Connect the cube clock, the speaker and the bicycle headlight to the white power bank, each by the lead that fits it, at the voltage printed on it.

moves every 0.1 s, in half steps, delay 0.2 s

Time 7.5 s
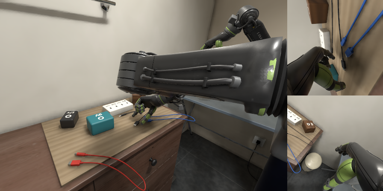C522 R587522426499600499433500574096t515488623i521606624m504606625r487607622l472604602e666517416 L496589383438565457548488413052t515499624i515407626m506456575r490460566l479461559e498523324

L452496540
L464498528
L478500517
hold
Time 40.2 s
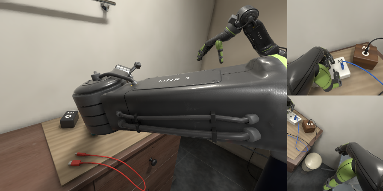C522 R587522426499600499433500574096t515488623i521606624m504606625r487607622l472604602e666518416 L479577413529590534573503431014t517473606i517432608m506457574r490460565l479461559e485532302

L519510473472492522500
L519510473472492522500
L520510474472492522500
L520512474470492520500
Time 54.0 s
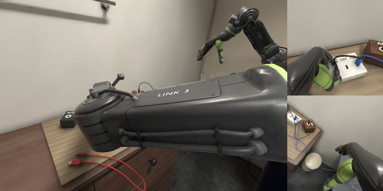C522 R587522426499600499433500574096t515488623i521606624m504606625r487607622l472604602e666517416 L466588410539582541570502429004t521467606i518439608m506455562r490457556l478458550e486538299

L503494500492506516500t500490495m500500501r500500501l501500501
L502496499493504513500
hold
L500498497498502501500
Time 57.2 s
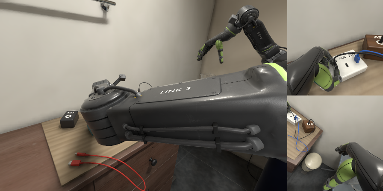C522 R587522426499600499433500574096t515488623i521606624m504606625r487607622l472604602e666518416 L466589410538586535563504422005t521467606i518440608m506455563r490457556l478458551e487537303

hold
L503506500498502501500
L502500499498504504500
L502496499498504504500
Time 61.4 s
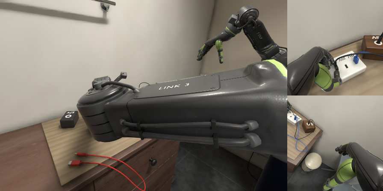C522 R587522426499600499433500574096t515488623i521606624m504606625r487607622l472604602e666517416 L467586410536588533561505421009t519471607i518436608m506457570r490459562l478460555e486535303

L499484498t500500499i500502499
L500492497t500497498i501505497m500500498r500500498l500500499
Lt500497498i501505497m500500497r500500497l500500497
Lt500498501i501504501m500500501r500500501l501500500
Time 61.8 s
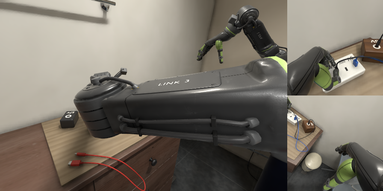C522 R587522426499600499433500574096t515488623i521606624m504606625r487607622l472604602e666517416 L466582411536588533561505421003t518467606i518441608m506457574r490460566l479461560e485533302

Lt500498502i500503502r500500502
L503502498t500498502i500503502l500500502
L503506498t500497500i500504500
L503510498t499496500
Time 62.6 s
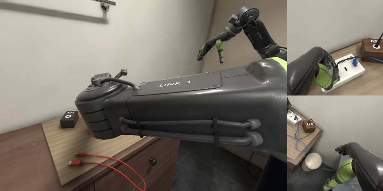C522 R587522426499600499433500574096t515488623i521606624m504606625r487607622l472604602e666517416 L467583411535587534561506421000t518462606i519447608m506457574r490460566l478461560e486534302

L502528493m500500497r500500497
Lm500500497r500500497l501500497
Lt500489495m500500497r500500497
hold
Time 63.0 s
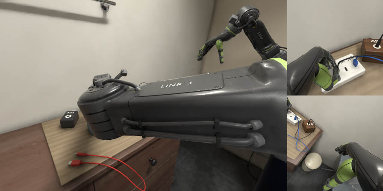C522 R587522426499600499433500574096t515488623i521606624m504606625r487607622l472604602e666518416 L467583411535587534561507421000t519462606i520447607m506457570r490460562l479461556e486534303

L504524495t500492496i501508496m500500498r500500498l500500499
L504518495t500497499i500503499m500500501r500499500
L505510496t500501500i500499500r500500501l500500501
L505500496t500504500i499497500
L503492498498500501500t500505501i499495501
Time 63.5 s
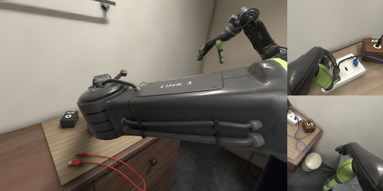C522 R587522426499600499433500574096t515488623i521606624m504606625r487607622l472604602e666518416 L467583411535587534561506421000t519463606i521447607m506457567r490460560l479461554e486534303

L503488498498494501500
L505488496500490500500
L506492498502490499500
L507496499500492500500t500499500i500498500m500500502r500500502l500500502
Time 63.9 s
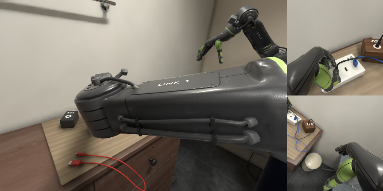C522 R587522427499600499433500574096t515488623i521606624m504606625r487607622l472604602e666518416 L467583411534588533562505422002t518467606i520443607m506457569r490460561l479461555e485533302

L507498502i499498500m500500504l500500503
L507498502i499498500m500500504r500500502
L504498502t499500500m500500503r500500502l500500502
Lr500500502
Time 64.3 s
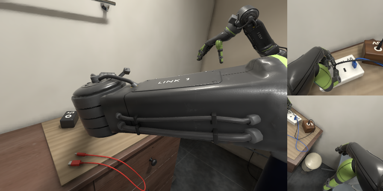C522 R587522426499600499433500574096t515488623i521606624m504606625r487607622l472604602e666517416 L468582412533588535567505426003t518467606i519441608m506457571r490460563l479461557e485532302

Ll500500501
Lr500500501
Lt500495500i500505500
L499498496
L498498494502498499500i500505500
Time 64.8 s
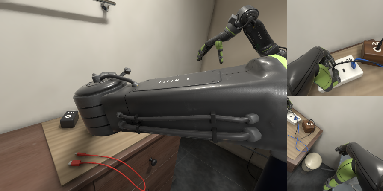C522 R587522426499600499433500574096t515488623i521606624m504606625r487607622l472604602e666517416 L469582412533588535567505426003t517466606i518440608m506457574r490460565l478461559e485532302

L499498493i501505500
L498498491i501505500
L497500492t500501499i500502499
L495504494t501496497i501505497m500500498r500499498l501500499
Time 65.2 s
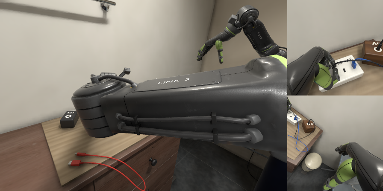C522 R587522426499600499433500574096t515488623i521606624m504606625r487607622l472604602e666517416 L468582412533587536567505426000t517462607i519446608m506457574r490460565l478461559e485533302

L494508495t501494497i501507496m500500497r500500497l501500497
L495510494t500493497m500500497
L498514494t500493497i501507497m500500497r500500497l501500497
L499520496t500492497i501507496m500500497r500500497
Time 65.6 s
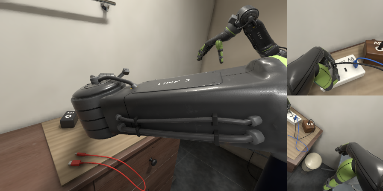C522 R587522426499600499433500574096t515488623i521606624m504606625r487607622l472604602e666517416 L467583411533587536567505426000t518462605i519448607m506457571r491460563l479461557e485533301

L500524497t501492497i502508496m500500497l500500498
L500528497t501492497i502508495m500500497r499500497l500500498
Lm500500497l500500498
Lm500500497r500499498l500499498
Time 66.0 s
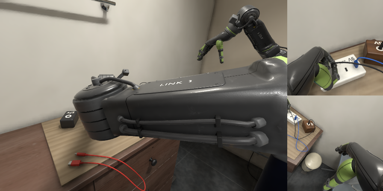C522 R587522426499600499433500574096t515488623i521606624m504606625r487607622l472604602e666518416 L467583411532587537567506426000t518460603i520450606m507457568r491460560l479461554e485533301

hold
Lm500499498r500499499l500499499
L502526496r499499499l500499499
hold
L503526498m500499499r500499499l500499499
L504526499r500499499
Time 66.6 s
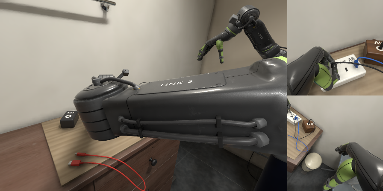C522 R587522426499600499433500574096t515488623i521606624m504606625r487607622l472604602e666518416 L467583411532587537567506426000t518460603i520450606m507456563r490459557l478459552e485534302

L506528501r500498499
hold
L503528498i501507497
L503528498
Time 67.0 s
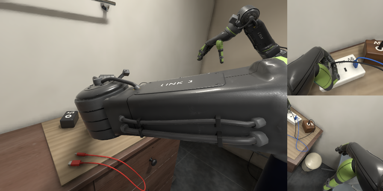C522 R587522426499600499433500574096t515488623i521606624m504606625r487607622l472604602e666518416 L467583411532587537567506426000t518460603i520450605m507455563r490457556l478458551e485534302

hold
Lt500491497i500507496
hold
hold
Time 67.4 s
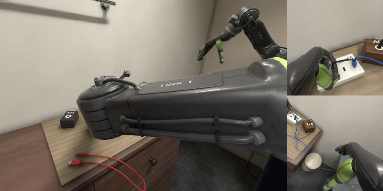C522 R587522426499600499433500574096t515488623i521606624m504606625r487607622l472604602e666518416 L468585412533587536567506426000t519460604i521451606m507455563r490457556l478458551e486534303

L498516494
L498514494t500496499i500503498m500501503r500501502l500501501
L499510496t499505502i499493500m500502507r500501504l500501503
L499504496500500500500t499511502i498485502m500501506r500503507l501503506
L499500496i498485502m500501508r500502507l501502507
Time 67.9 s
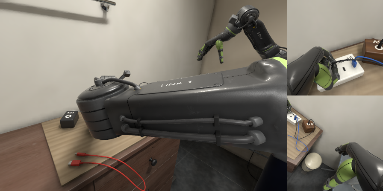C522 R587522426499600499433500574096t515488623i521606624m504606625r487607622l472604602e666518416 L468585412533587536567505426000t519460604i520449606m507456566r490458558l478459552e486534302

L500496497t498513504i498490501m499500506r500501505
Lt498510503i499497500
L503492498t499503501r500500502
L501488494t500499499r500500501
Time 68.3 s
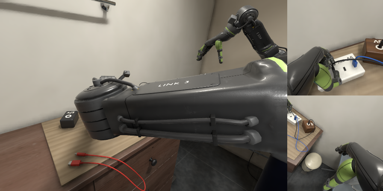C522 R587522427499600499433500574096t515488623i521606624m504606625r487607622l472604602e666518416 L468585412533587536567505426012t518472607i518434608m506457574r490460565l479461559e485534302

L495482491t500497499
L492468486
L489456483t500498500
L489440486t500497499i500503499m500500499
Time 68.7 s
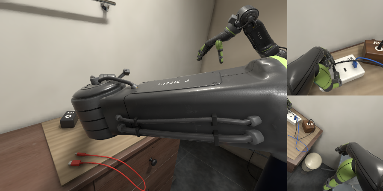C522 R587522426499600499433500574096t515488623i521606624m504606625r487607622l472604602e666517416 L468582411533587536567506426013t517473607i518434608m506457574r490460566l479461559e485533301

L494432489t500498500i500502500m501500500
L497442492t500497499i500504499m500500499r500500499
L499458496t500501500i500500501m500500501r500500501
L500476497t500501500i500499500r500500501
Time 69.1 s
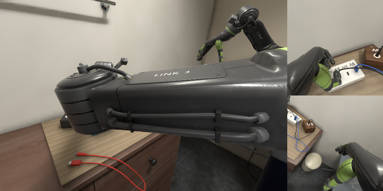C522 R587522426499600499433500574096t515488623i521606624m504606625r487607622l472604602e666517416 L465569409532587537567506426009t517470606i518436607m506457574r490460566l479461559e482528298

L500492497
hold
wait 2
L503496498503498498500
L510494500507496489500
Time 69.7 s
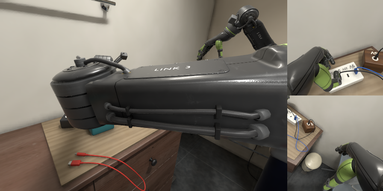C522 R587522426499600499433500574096t515488623i521606624m504606625r487607622l472604602e666517416 L465566409533587536567506426010t517471606i518435607m506457575r490460567l479461559e481525297

L518492501513492477500
L527488502517488464500e497514487
L531480501523486452500e497516480
L532470498529482440500e496522472
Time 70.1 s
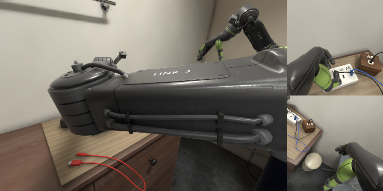C522 R587522426499600499433500574096t515488623i521606624m504606625r487607622l472604602e666517416 L469564410541580544571502430010t517471606i518435607m506457575r490460567l479461559e481527296

L528460494532476427500e497528467
L521452488534472416500e498530461
L508442481536470406500e500532454
L492436471537468398500e502534450
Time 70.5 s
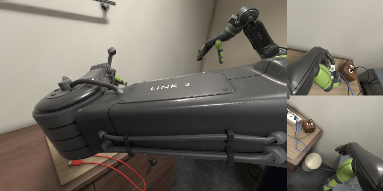C522 R587522426499600499433500574096t515488623i521606624m504606625r487607622l472604602e666518416 L476556410563541566577479440010t517471606i518435607m506457575r490460567l479461559e480531290

L475436458537466388500e503532445
L457442445538466382500e505530441
L440454433537466378500
L428468424536466373500
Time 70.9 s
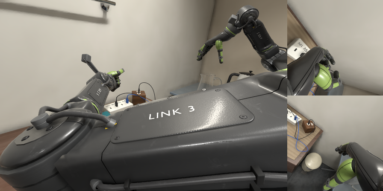C522 R587522426499600499433500574096t515488623i521606624m504606625r487607622l472604602e666518416 L472540404547471584557437447010t517471606i518435607m506457575r490460567l479461559e480537278

L424490415535464372500
L426510408534464375500
L432530403533464376500e513512439
L447548405532464381500e512502440
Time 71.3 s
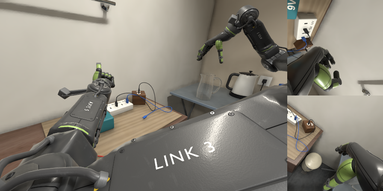C522 R587522426499600499433500574096t515488623i521606624m504606625r487607622l472604602e666518416 L453534386473438574501423436010t517471606i518435607m506457575r490460567l479461559e481542264

L463562407530464388500
L480570409526464394500
L497570414522462402500
L510568421520462411500
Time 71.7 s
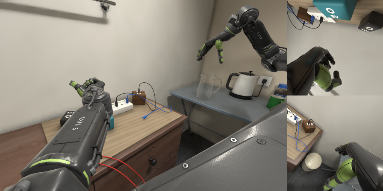C522 R587522426499600499433500574096t515488623i521606624m504606625r487607622l472604602e666518416 L440548364414477546466458416010t517471606i518435607m506457575r490460567l479461559e484542250

L523564429516464422500
L529556437510468431500
L533548444506472442500
L533538454504474454500
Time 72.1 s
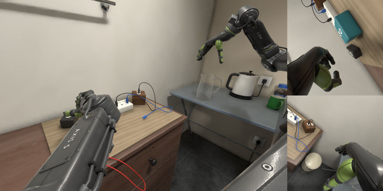C522 R587522426499600499433500574096t515488623i521606624m504606625r487607622l472604602e666518416 L442565347408533521475491404010t517471606i518435607m506457575r490460567l479461559e487541240

L530528464503478465500
L524520472502484473500
L514510482501492484500
L507504492499496493500
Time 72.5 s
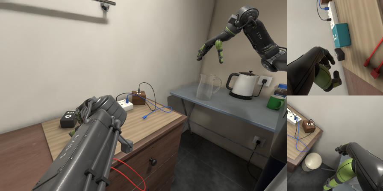C522 R587522426499600499433500574096t515488623i521606624m504606625r487607622l472604602e666518416 L450574337422562507491500400010t517471606i518435607m506457575r490460567l479461559e488538235

hold
hold
hold
hold
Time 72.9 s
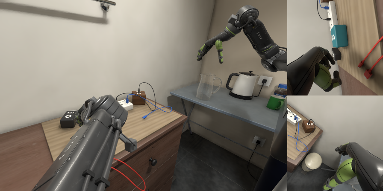C522 R587522426499600499433500574096t515488623i521606624m504606625r487607622l472604602e666518416 L451576335425566504494500400010t517471606i518435607m506457575r490460567l479461559e489538234

hold
L502506499
L500518497
L502534496500502500500
L502546496
L502548496
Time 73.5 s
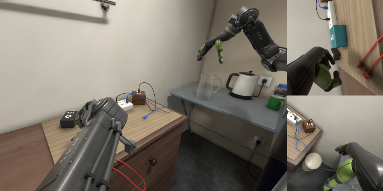C522 R587522426499600499433500574096t515488623i521606624m504606625r487607622l472604602e666518416 L451578335425566504494500400010t517471606i518435607m506457575r490460567l479461559e489539234

L503544498e505514504
L502530499e502510503
L502516499
L500506497498500501500
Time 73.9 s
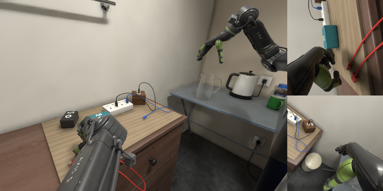C522 R587522426499600499433500574096t515488623i521606624m504606625r487607622l472604602e666518416 L451588334425566505494500400010t517471606i518435607m506457575r490460567l479461559e491542234

hold
L502498499
hold
hold
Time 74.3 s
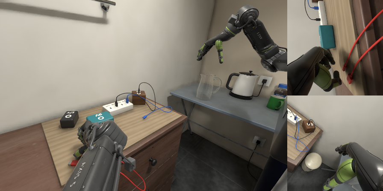C522 R587522426499600499433500574096t515488623i521606624m504606625r487607622l472604602e666518416 L451591334425566504493499400010t517471606i518435607m506457575r490460567l479461559e491543234

hold
hold
L503498500
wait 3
L500508497
L499518496
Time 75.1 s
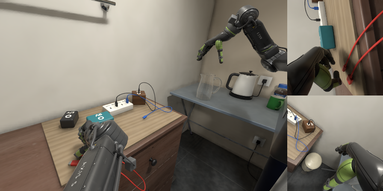C522 R587522426499600499433500574096t515488623i521606624m504606625r487607622l472604602e666518416 L451591335425566504493499400010t517471606i518435607m506457575r490460567l479461559e491544234

L499522496503500500500
L500520500
L501514507
L502506516
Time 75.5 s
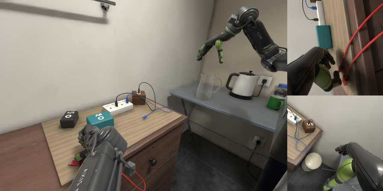C522 R587522426499600499433500574096t515488623i521606624m504606625r487607622l472604602e666518416 L451595334425566505494500400010t517471606i518435607m506457575r490460567l479461559e492545234

L502502519
L502502519
L502504516
L503506513t500499500
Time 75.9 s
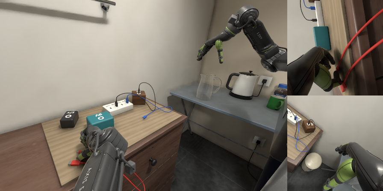C522 R587522426499600499433500574096t515488623i521606624m504606625r487607622l472604602e666518416 L451597338425566505494500400010t517471606i518435607m506457575r490460567l479461559e492549237

L502508506
L501506502
L502504499
Li500500501
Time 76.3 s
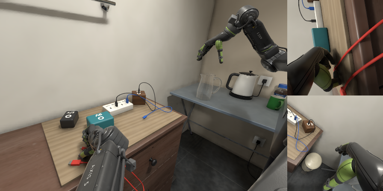C522 R587522426499600499433500574096t515488623i521606624m504606625r487607622l472604602e666518416 L451598340424565505494500400009t517470606i518436607m506457575r490460567l479461559e493551240

Lt501496501i500504501
hold
Lt501496500i501505500
Lt501497500i501505500
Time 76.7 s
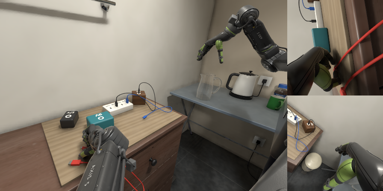C522 R587522426499600499433500574096t515488623i521606624m504606625r487607622l472604602e666518416 L451598341424565505493501400007t517469606i518437608m506457575r490460567l479461559e493551240

Li501505500
Li500505500
Lt500503500i500503500
Lt501493496i501508495m500500498r500500498l500500499
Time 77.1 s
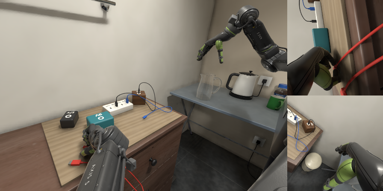C522 R587522426499600499433500574096t515488623i521606624m504606625r487607622l472604602e666518416 L451598341424565506493501400002t517465607i518440608m506457575r490460567l479461559e493552240

Lt503484490i504516489m500500497r500500497l500500498
Lt503477485i505522484m500500497r500500497l501500497
Lm500500497r500500497l501499497
L502500496m500500497r500500497
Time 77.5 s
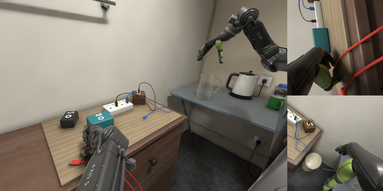C522 R587522426499600499433500574096t515488623i521606624m504606625r487607622l472604602e666518416 L451598341424565505493501400000t518464605i518443607m506457572r490460564l479461558e493552240

L502494496t503478485m500500497r500500497l501499498
L500482497i505523483m500500497r500500497l500500498
L499470498t503480486i505521484m500500497l500500498
L500468497t502484489i504518487m500500497r500499497l500500498
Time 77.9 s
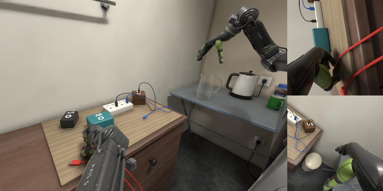C522 R587522426499600499433500574096t515488623i521606624m504606625r487607622l472604602e666518416 L451597340425566505494500400000t518463606i519443608m506457568r490460561l479460555e492551240

L502472499t502488493i503514491m500500497l500499498
L502484499t501491495i502511493m500500497r500499497l500499498
Lm500499498
Lt501491494r499499499l500499499
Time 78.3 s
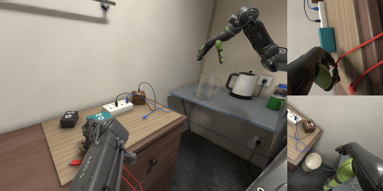C522 R587522426499600499433500574096t515488623i521606624m504606625r487607622l472604602e666518416 L451592340425565505493500400000t518464606i518443608m506457564r490459558l479460552e491548239

hold
hold
Lm500499500r500498499
hold
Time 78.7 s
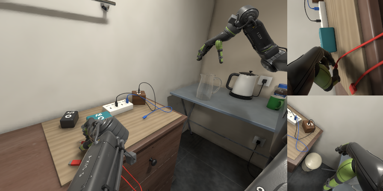C522 R587522426499600499433500574096t515488623i521606624m504606625r487607622l472604602e666518416 L451591340425565505493500400000t518464606i518443608m506456563r490458556l478458551e491548239

hold
L497482500499496496500
L490466503500492490500
L481454508499488483500
L475450510500484474500
L473460511502482470500
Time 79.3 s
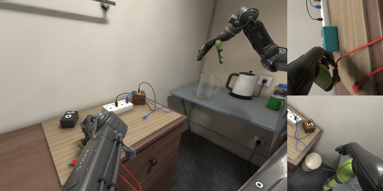C522 R587522426499600499433500574096t515488623i521606624m504606625r487607622l472604602e666518416 L450588341427568503496500400000t518464606i518443608m506455563r490457555l478458551e490547240

L471474512502482470500
L470484513502480470500
L470490513505480471500
L470492513507480469500
